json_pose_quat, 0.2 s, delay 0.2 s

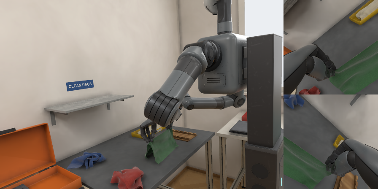R 421 -27 122, -1 -1 -100, 99 14 -1, 0, tips 15 39 123, 24 51 125, 6 52 125, -13 48 121. L 387 188 123, -1 0 -100, -99 -14 1, 0, tips 14 -40 124, 24 -51 125, 6 -50 124, -13 -48 121. Base. Camera -297 927 502, 69 -71 -13, -72 -69 -8
{"right": {"position": [0.421, -0.027, 0.122], "rotation": [0.000, -0.654, -0.756, 0.007], "gripper": 0.000, "thumb": [0.015, 0.039, 0.123], "index": [0.024, 0.051, 0.125], "middle": [0.006, 0.052, 0.125], "ring": [-0.013, 0.048, 0.121]}, "left": {"position": [0.387, 0.188, 0.123], "rotation": [0.002, 0.755, -0.656, -0.002], "gripper": 0.000, "thumb": [0.014, -0.040, 0.124], "index": [0.024, -0.051, 0.125], "middle": [0.006, -0.050, 0.124], "ring": [-0.013, -0.048, 0.121]}, "base": [0.000, 0.000, 0.000]}

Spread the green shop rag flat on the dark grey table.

{"right": {"position": [0.404, -0.030, 0.149], "rotation": [0.001, -0.674, -0.739, 0.008], "thumb": [0.021, 0.070, 0.108], "index": [0.022, 0.031, 0.115], "middle": [0.006, 0.041, 0.119], "ring": [-0.012, 0.048, 0.121]}, "left": {"position": [0.382, 0.187, 0.152], "rotation": [0.002, 0.735, -0.678, -0.002], "thumb": [0.022, -0.073, 0.108], "index": [0.022, -0.031, 0.115], "middle": [0.006, -0.041, 0.119]}}
